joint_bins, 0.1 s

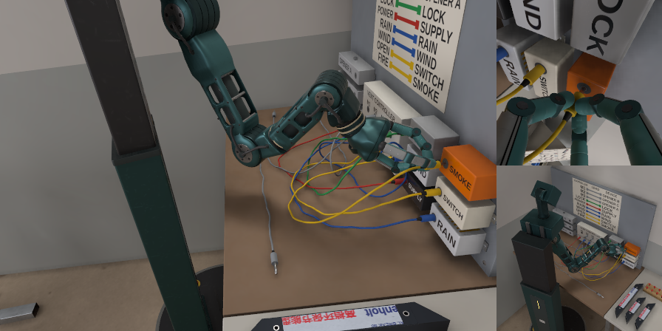R joints 53 17 120 13 -107 4, 435 -393 205, 69 -65 -33, 10 -36 93, 7, tips 0 -16 152, 3 2 146, -14 8 152. Torso joints 677. Base. Camera -56 -872 605, 21 83 -52, 94 -31 -11

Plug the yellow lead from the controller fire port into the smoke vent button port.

128 128 128 128 128 128 17 128 127 128 129 129 129 128 128 128 128 128 128 128
